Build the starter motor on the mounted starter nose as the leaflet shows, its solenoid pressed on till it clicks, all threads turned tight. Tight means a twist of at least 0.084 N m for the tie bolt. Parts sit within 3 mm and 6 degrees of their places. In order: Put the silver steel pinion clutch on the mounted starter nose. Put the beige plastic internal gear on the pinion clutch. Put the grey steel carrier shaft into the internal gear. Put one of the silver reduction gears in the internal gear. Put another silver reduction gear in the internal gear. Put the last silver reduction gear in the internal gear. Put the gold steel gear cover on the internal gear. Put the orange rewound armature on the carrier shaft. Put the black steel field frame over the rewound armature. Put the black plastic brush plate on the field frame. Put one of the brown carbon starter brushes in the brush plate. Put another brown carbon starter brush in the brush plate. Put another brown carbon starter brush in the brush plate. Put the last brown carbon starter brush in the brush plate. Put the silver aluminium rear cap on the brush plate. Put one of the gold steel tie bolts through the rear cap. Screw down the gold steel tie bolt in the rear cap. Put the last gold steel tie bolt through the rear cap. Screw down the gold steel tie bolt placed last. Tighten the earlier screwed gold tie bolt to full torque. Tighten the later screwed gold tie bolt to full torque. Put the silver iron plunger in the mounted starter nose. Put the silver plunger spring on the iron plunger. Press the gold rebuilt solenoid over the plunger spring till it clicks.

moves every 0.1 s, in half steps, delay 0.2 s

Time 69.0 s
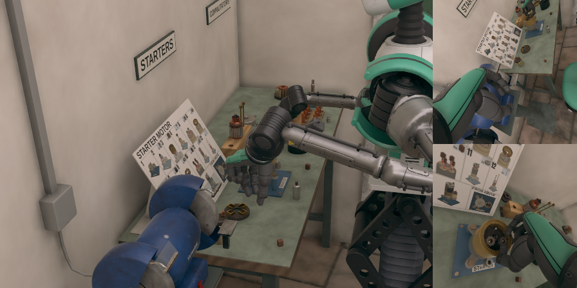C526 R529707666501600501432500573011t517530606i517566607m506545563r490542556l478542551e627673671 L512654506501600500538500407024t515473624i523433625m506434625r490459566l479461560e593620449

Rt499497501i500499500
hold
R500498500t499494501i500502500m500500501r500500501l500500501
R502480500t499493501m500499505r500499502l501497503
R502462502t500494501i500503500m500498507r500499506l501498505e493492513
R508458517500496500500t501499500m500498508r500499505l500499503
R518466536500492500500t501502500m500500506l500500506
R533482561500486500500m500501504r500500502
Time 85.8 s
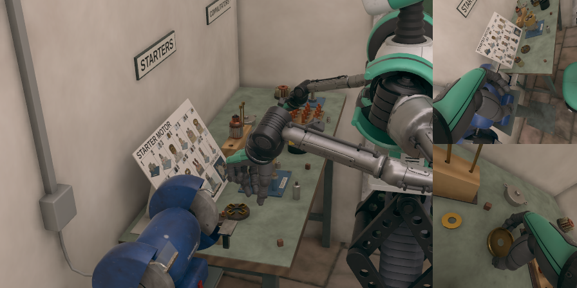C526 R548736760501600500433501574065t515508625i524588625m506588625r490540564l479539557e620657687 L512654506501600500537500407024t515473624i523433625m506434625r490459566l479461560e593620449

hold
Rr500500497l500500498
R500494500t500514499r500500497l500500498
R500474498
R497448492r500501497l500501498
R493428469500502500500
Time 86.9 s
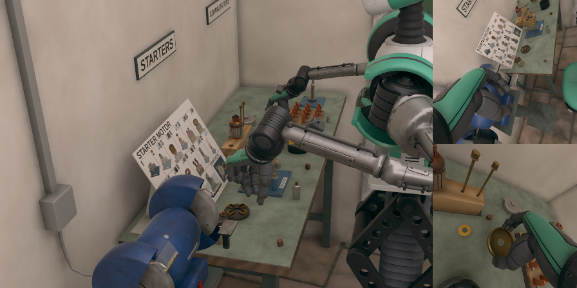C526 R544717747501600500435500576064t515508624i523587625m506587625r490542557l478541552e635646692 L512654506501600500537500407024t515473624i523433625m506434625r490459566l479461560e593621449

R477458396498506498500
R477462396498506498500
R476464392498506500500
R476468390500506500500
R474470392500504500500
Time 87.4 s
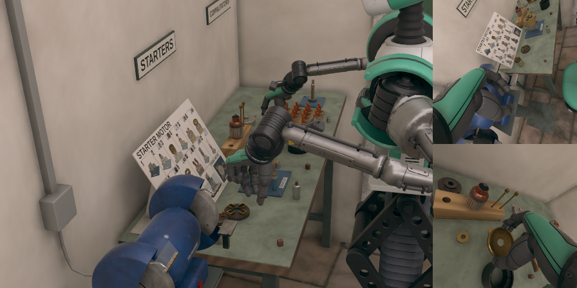C526 R538705719501600500438500579064t515508624i523587625m506587625r490543556l478542551e638646691 L512654506501600500538500407024t515473624i523433625m506434625r490459566l479461560e593621449

R474472392498504500500e467534489
R474476390498506500500e458540484
R476478390500506498500
R476482390500504498500
R476486390498504500500
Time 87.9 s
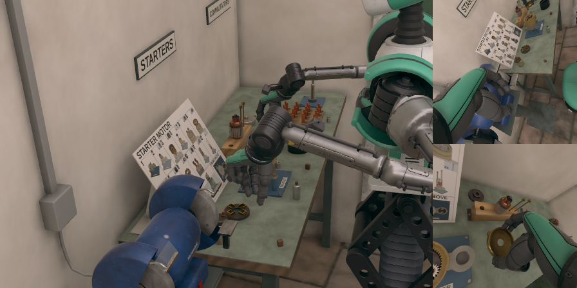C526 R532698690500600501443500582064t515508624i523587625m506587625r490543556l478542551e629656687 L512654506501600500537500407024t515473624i523433625m506434625r490459566l479461560e593620449

R477492398498504500500
R480500412500504500500
R486512441
R493520473
R499516492
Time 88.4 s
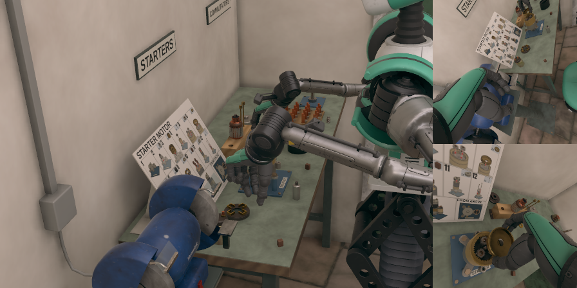C526 R526696664500600501446499584064t515508624i523587625m506587625r490543556l478542551e615668677 L512654506501600500538500407024t515473624i523433625m506434625r490459566l479461560e593620449

hold
hold
R500500500
hold
hold
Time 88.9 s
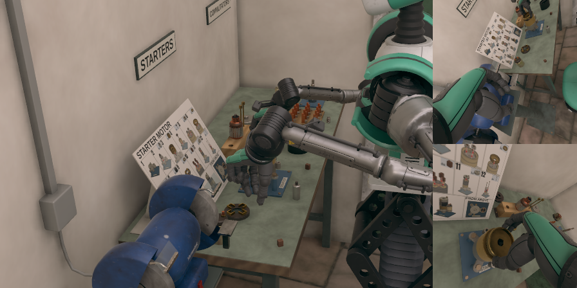C526 R526699662500600501446500584064t515508624i523587625m506587625r490543556l478542551e615669676 L512654506501600500538500407024t515473624i523433625m506434625r490459566l479461560e593620449

R500510502498502500500
R498518502
hold
R500504498
hold
hold
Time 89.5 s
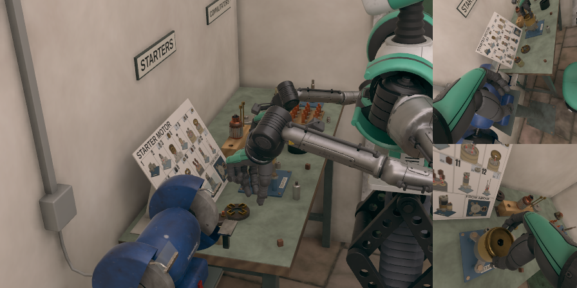C526 R525702662500600500447500585064t515508624i523587625m506587625r490543556l478542551e615669676 L512654506501600500538500407024t515473624i523433625m506434625r490459566l479461560e593620449

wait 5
Rt500507500i500496500m500496500
Rt501500500i500499500m500499500
Rt500499500i500501500m500501500
Rt500499500i500502500m500502500
Rt500499500i500503500m500503500
Rt500498500i500503500m500503500
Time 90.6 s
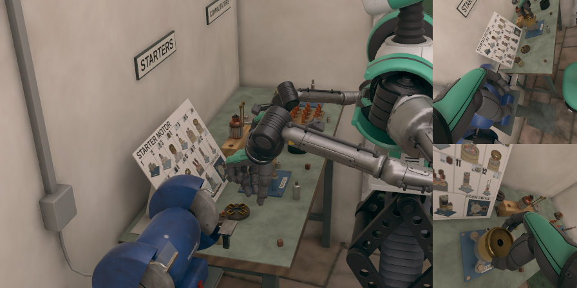C526 R525702662500600500447500585067t515506624i524588625m506588625r490543556l478542551e616669676 L512654506501600500538500407024t515473624i523433625m506434625r490459566l479461560e593620449

Rt500496500i500503500r500499501l500499501
Ri500501500r500497503
Rm500501500r500498506l501498505
Rr500499504l501499504
Rr500500503
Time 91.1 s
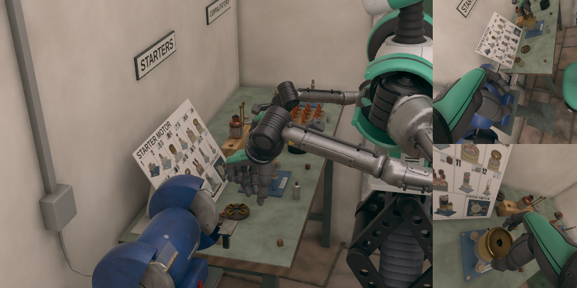C526 R525702662500600500447500585074t515502624i524591625m506591625r490540559l478540552e616669676 L512654506501600500538500407024t515473624i523433625m506434625r490459566l479461560e593620449

Rr500500502l500500502
Rr500500502
Rr500500502l500500502
Rr500500502
R500490500t500505500i500495500m500494500r500500503l501500503
R500470504500498500500t500511500i500489500m500489500
R494458521500494500500t500512500i500488500m500488500e492482521
R483458550500488500500t500511500i500489500m500489500
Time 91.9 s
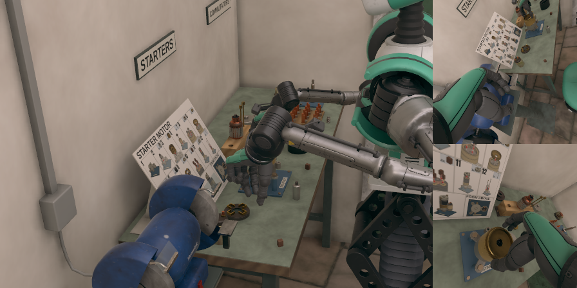C526 R525700662500600500447500585070t515504624i524589625m506589625r490540565l479539559e615669676 L512654506501600500538500407024t515473624i523433625m506434625r490459566l479461560e593620449

R474466577500482500500t500503500i500495500m500495500
R470474594500478500500t500502500i500496500m500496500
R467482604500476500500t500503500
R465486606500476500500t500503500i500498500
R467490604500476500500t501515497i499492498m500492498r500500498l500500498
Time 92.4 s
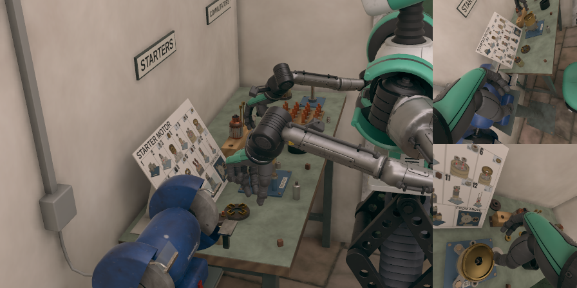C526 R520691679501600500435501576046t515515625i524576626m506576625r490540566l479539560e616660685 L512654506501600500538500407024t515473624i523433625m506434625r490459566l479461560e593621449

R467494604500476502500t500503500i500498500m500498500r500500499l500499500
R465498606502476502500t499499500i500502500m500501500r500500501
R465502606502476502500r500500501l500500501
R467506602500476502500
R470512594500478502500
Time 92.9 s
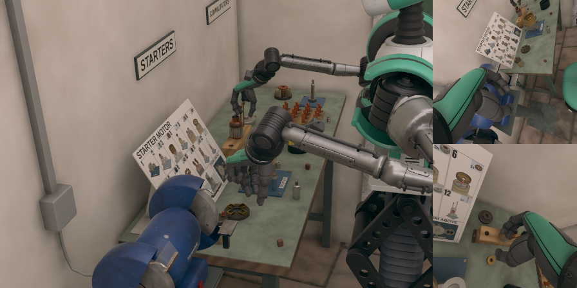C526 R511690707502600500420502560038t515521624i523574625m506573625r490540566l479539559e613653689 L512654506500600500538500407024t515473624i523433625m506434625r490459566l479461560e593621449

R477518571502482502500t500499500
R486526540
R494524515502496500500
hold
hold
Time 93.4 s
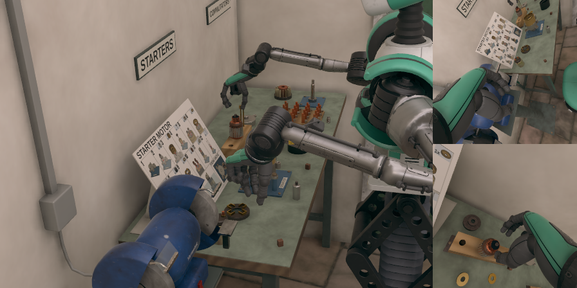C526 R505694725501600499412501547042t515518624i524575625m506575625r490540566l479539560e606652689 L512654507501600500538500407024t515473624i523433625m506434625r490459566l479461560e593621449

hold
hold
R502522500
R502544500
R502552500
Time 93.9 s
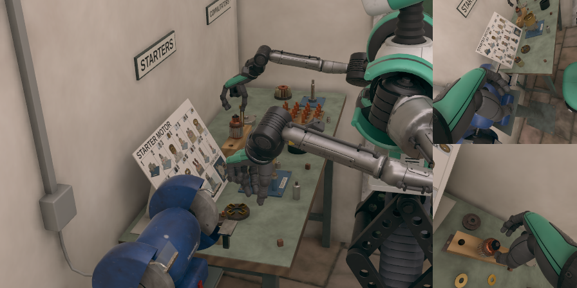C526 R505695726501600500412501547042t515518624i524575625m506575625r490540566l479539560e606653689 L512654506501600500538500407024t515473624i523433625m506434625r490459566l479461560e593621449

R500542500
R500524500
hold
hold
hold
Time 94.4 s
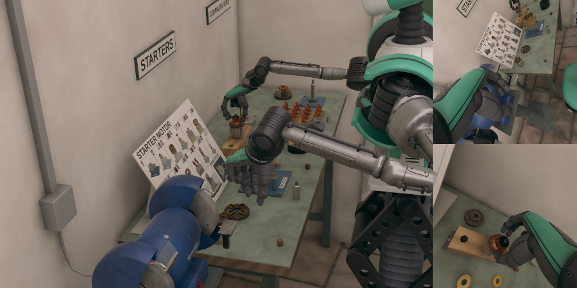C526 R505705726501600500412501547042t515518624i524575625m506575625r490540566l479539560e606656687 L512654506501600500538500407024t515473624i523433625m506434625r490459566l479461560e593621449

Rt500505500i500495500m500495500
Rt500511500i500489500m500489500
Rt500512500i500489500m500489500
Rt500511500i500489500m500490500
Rt501505499i500498499m500498499
Rt502518494i499493497m500493496r500500497l500500498
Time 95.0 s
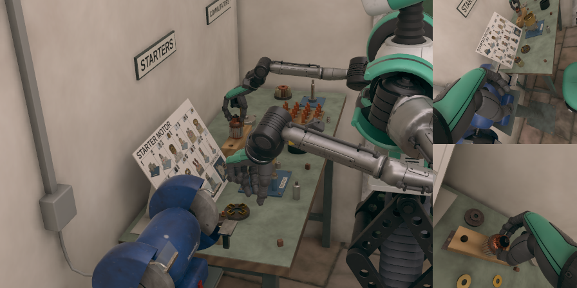C526 R505705726501600500412501547024t515527625i524566625m506566625r490540566l479539560e606656687 L512654506501600500538500407024t515473624i523433625m506434625r490459566l479461560e593621449

Rt504530487i498487495m499487493l501500497
Rt504532486i498485495m499485493r500500497
Rt504532486i497483494m499483493r500500497l501501497
Rt503531487r500500497
Rr500500497l500500498
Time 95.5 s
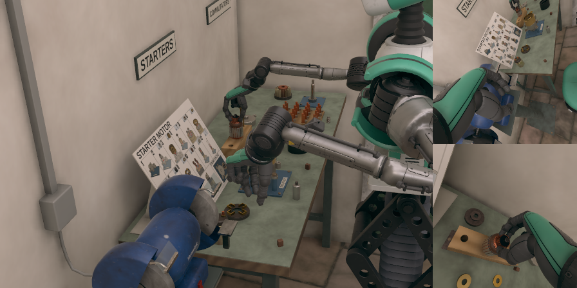C526 R505705726501600500412501547020t515530624i524565625m506565624r490540563l479539557e606656687 L512654506501600500537500407024t515473624i523433625m506434625r490459566l479461560e593621449

Rr500500497l500500498
hold
Rr500501497l500501498
hold
R498498500
Rr499501499l500501498
hold
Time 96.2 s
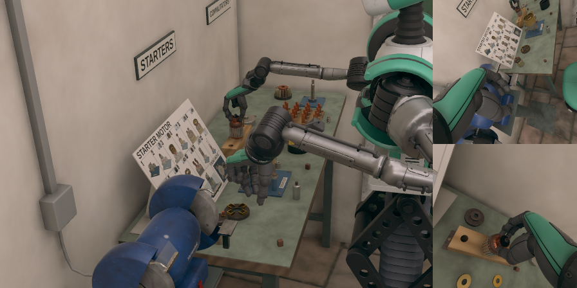C526 R505705726501600500412501547020t515530624i523565625m506564625r490541557l479541552e606656687 L512654506501600500538500407024t515473624i523433625m506434625r490459566l479461560e593621449

hold
R500474500r500502499
R500448500
R500424496500498502500
R504412485500494500500
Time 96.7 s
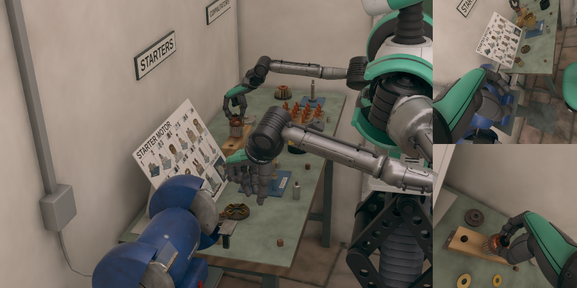C526 R505701726501600500411501547020t515530624i523565625m506564625r490543556l478542551e606654688 L512654507501600500538500407024t515473624i523433625m506434625r490459566l479461560e593621449

R514414460500484500500
R523426435500474500500e538474520
R529442416498468500500e546476517
R531450410498466500500e544478513
R530458406498464500500t502532487e539480510
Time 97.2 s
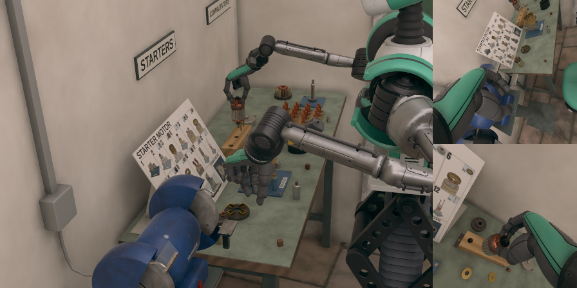C526 R509682714501600500405501531020t515530624i523565625m506564625r490543556l478542551e614648692 L512654507501600500537500407024t515473624i523433625m506434625r490459566l479461560e593621449

R530464406498462500500e535482508
R530468406498462500500e527484507
R532474406498462498500e525486505
R532476406498462500500e521488504
R530480406498464500500e514492502
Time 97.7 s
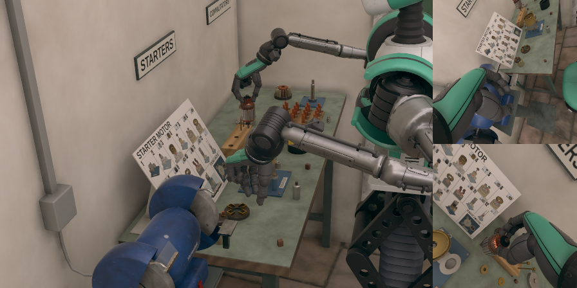C526 R517674689501600500400501498020t515530624i523565625m506565625r490543556l478542551e622644694 L512654507501600500537500407024t515473624i523433625m506434625r490459566l479461560e593620449

R530486408498464500500e510496501
R529490412500464500500e506496501
R524502427500470500500
R518514446498478500500
R509526469
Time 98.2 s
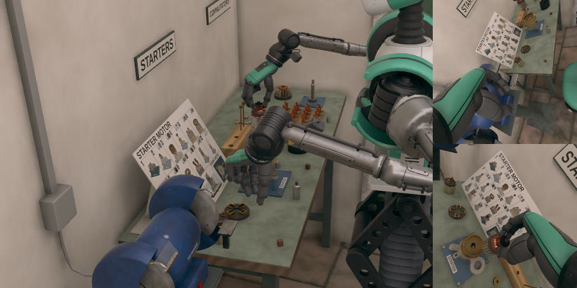C526 R524672666501600501406501467020t515530624i523565625m506565625r490543556l478542551e626642695 L512654506501600500538500407024t515473624i523433625m506434625r490459566l479461560e593620449

R503530490
R500520500
hold
hold
hold
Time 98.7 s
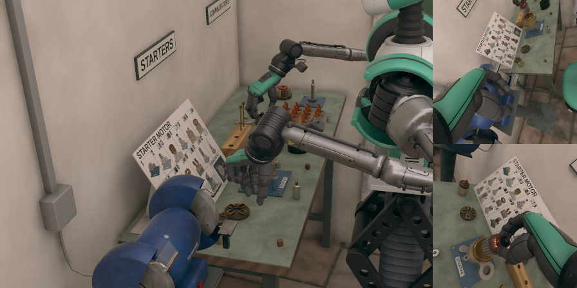C526 R525678662501600499407500462020t514530624i523565625m506565625r490543556l478542551e627644694 L512654507501600500537500407024t515473624i523433625m506434625r490459566l479461560e593620449

hold
R502508498502500500500
R502522498
R502530498
R500528500
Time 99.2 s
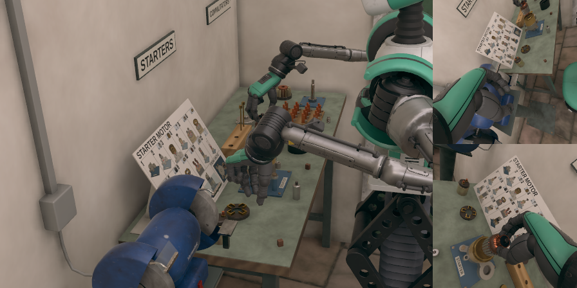C526 R525680662501600500407501462020t514530624i523565625m506565625r490543556l478542551e627645694 L512654507501600500538500407024t515473624i523433625m506434625r490459566l479461560e593620449

R500522500
R500514498
R502506498
hold
hold
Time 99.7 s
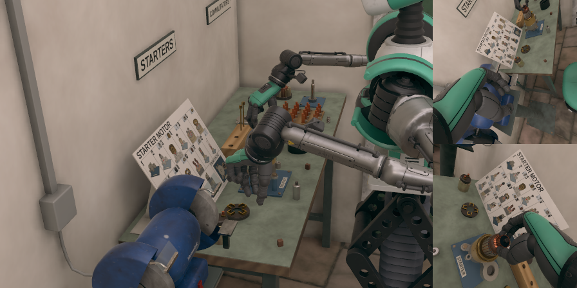C526 R525686662501600500407501462020t514530624i523565625m506565625r490543556l478542551e628647693 L512654507501600500538500407024t515473624i523433625m506434625r490459566l479461560e593620449

R500498500
R500502500t501524491i499487497m500487495
Rt500509498i500496499m500495499
Rt500499500i500501500m500501500
Rt500499500i499502500m500501500
Rt500499500i499502500m500502500
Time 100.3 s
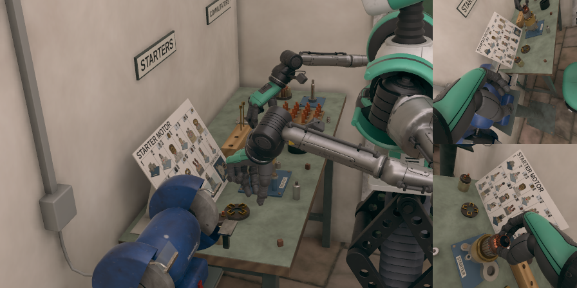C526 R525686662500600500407501462022t514528624i524565625m506565625r490543556l478542551e628647693 L512654506501600500538500407024t515473624i523433625m506434625r490459566l479461560e593620449

Rt500499500i500502500m500502500
Rt501497500i500504500m500504500
Rt501497499i500503500m500505500
Ri500500499
Rt500498500i500499500m500501500r500499502l500499501
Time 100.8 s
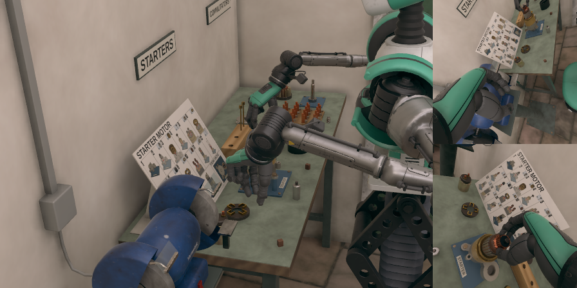C526 R526686662501600500407501462030t514525624i523570625m506569625r490543556l478542551e628647693 L512654506501600500538500407024t515473624i523433625m506434625r490459566l479461560e593620449

Rr500497503l500498505
Rt500500501i500501501r500499505l500499504
R500498500m501499500r500499503l501498504
Ri501501500r500500502l501499504
Rr500501504l501499504
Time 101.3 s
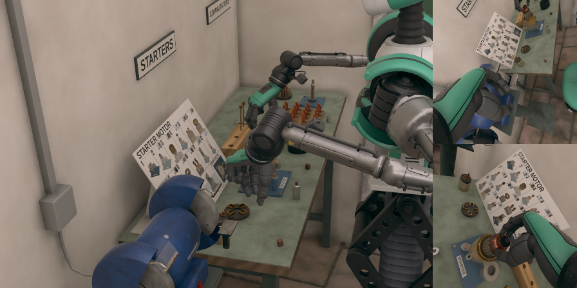C526 R526686662501600500407501462032t515523624i523570626m506570625r490541560l478540555e628647693 L512654506501600500538500407024t515473624i523433625m506434625r490459566l479461560e593620449

R500494500t500497500i500503500m500503501r500500504l500501503
R500474500t500492500i500508500m500509500l500500502
R500450502t500487500i500513500m500514500
R507436513500496500500t501483500i500517500m500517500r500499501
R517438530500494500500t501482500i500518500m500517500r500499501
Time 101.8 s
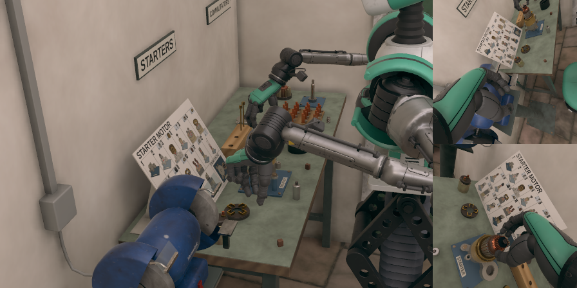C526 R525681662501600500407501462046t514517625i524577626m507578625r490541565l478539559e627645693 L512654506501600500538500407024t515473624i523433625m506434625r490459566l479461560e593620449

R532462559500492500500t500483500i500517500m500516500e537456510
R545488584500488500500r500500501e550474499
R552512595500484500500
R555528597500484498500
R554540595500486498500
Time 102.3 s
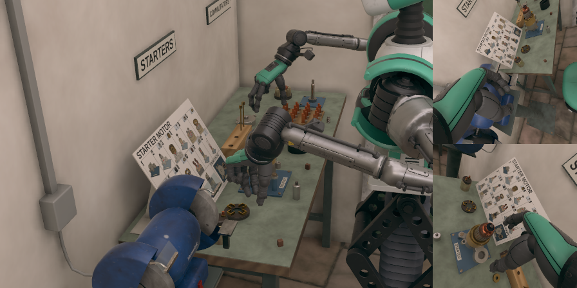C526 R534673678500600500411500454089t515495625i524600626m507599625r490540566l478539560e637639694 L512654506501600500537500407024t515473624i523433625m506434625r490459566l479461560e593620449

R552546591500486498500
R550554589500486498500
R548558587502486498500
R547564585502486498500
R545568582502486500500
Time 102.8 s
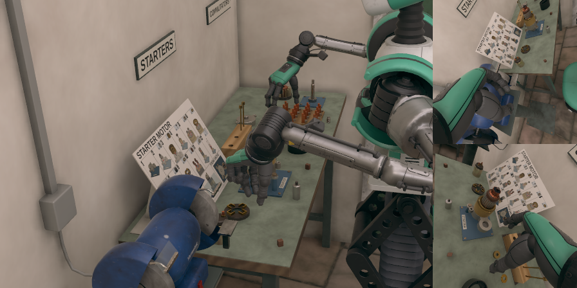C526 R548686702501600499418500442090t515495625i524600626m507599625r490540566l478539560e642646689 L512654506501600500538500407024t515473624i523433625m506434625r490459566l479461560e593620449

R542576576500488500500
R540580568500488500500e481504506
R532586557502490498500
R525588546502494498500
R513576527502496500500
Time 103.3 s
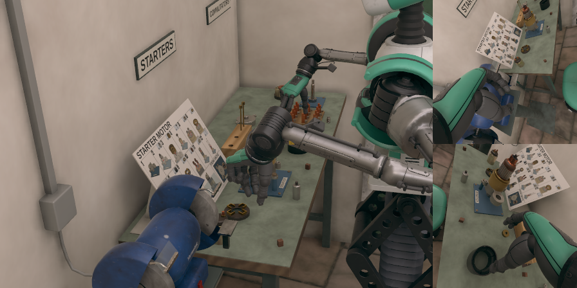C526 R559706721501600499425500434090t515495625i524600626m507599625r490540566l478539560e638649689 L512654506501600500538500407024t515473624i523433625m506434625r490459566l479461560e593621449

R505556510
R500528502
R500510500
R500500500
hold
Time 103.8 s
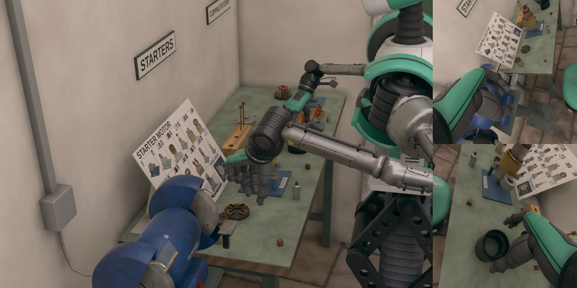C526 R561719725501600500426500432090t515495625i524600626m507599625r490540566l478539560e633653688 L512654506501600500538500407024t515473624i523433625m506434625r490459566l479461560e593621449

R500502500
R500518500
R500534500
R500536500
R500528500
R500516500
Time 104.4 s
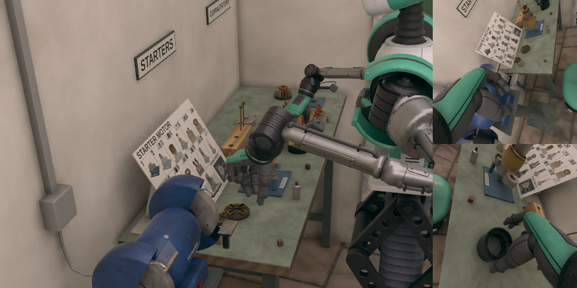C526 R561724725501600499426500432090t515495625i524600626m507599625r490540566l478539560e631655687 L512654506501600500537500407024t515473624i523433625m506434625r490459566l479461560e593621449

hold
hold
hold
Rt500504500i500495500m500494500
Rt500510500i500489500m500489500
R502498500t500511500i500489500m500488500
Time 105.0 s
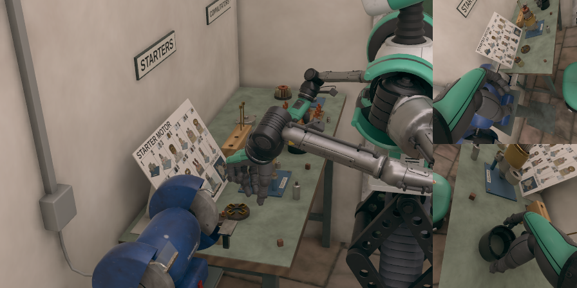C526 R561726725501600500426500432088t515495625i524598626m507598625r490540566l478539560e631656687 L512654506501600500538500407024t515473624i523433625m506434625r490459566l479461560e593621449

Rt500510500i500491500m500495500
Rt500499500i500501500m500499500
Rt501510500i499497500m500494499r500500499l501501499
Rt501522500i499491500m500489499r500500497l501500497
Rt502530498i499486500m499485498
Rt501529498r500500497l501500497
Rt501530497i499485500m500483498r500500497l501500497
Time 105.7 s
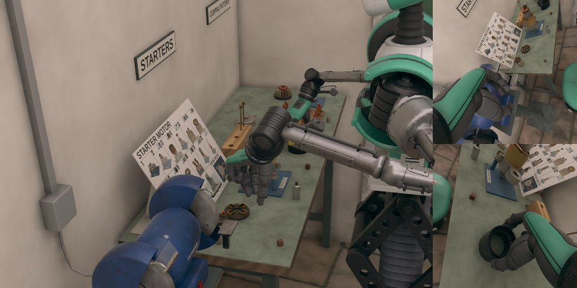C526 R561726725501600500426500432072t515503625i524590625m507590625r490540564l479539558e631656687 L512654506501600500538500407024t515473624i523433625m506434625r490459566l479461560e593621449

Rr500500497
Rr500500497l500500498
Rr500500497l500500498
hold
hold
